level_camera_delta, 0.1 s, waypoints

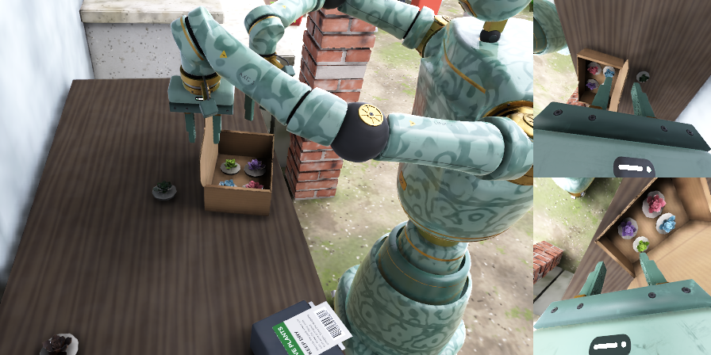R 19 547 919, -1 100 -4, -52 -4 -85, 60. L -84 467 674, 1 99 13, -100 1 -2, 35. Base. Camera 721, 5 64 77, 100 -8 0

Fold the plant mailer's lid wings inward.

R490470530496534497494 L501499499500500500500 B500500500
